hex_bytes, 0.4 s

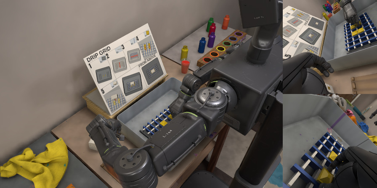R 180 1021 865, -1 100 0, -70 -1 -72, 15, tips 12 20 105, 13 57 105, 6 38 52, -8 35 47, -18 35 42. L -107 898 667, 0 100 1, -25 1 -97, 44, tips 12 -11 105, 20 -67 105, 5 -67 106, -8 -34 56, -18 -33 50. Base. Camera 1060, 0 70 71, 100 0 0

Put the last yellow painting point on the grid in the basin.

7FC8047FF800800800FEA7F07AB81E7F285881A8008008008028167F88008008007CE7E88257E680B75552C7FF86580080079C80080079A800800800800800800800800800800
